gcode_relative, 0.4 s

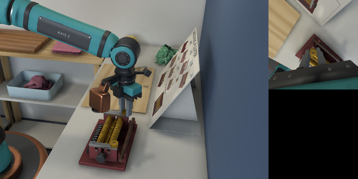R 683 97 89, 0 0 -100, 90 -44 0, 23. Camera 984 -684 688, -28 81 -52, 94 34 2

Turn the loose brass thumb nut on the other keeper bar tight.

G91 G1 X0.1 Y0.0 Z0.0 A0.2 B0.5 C-7.2 S0.0
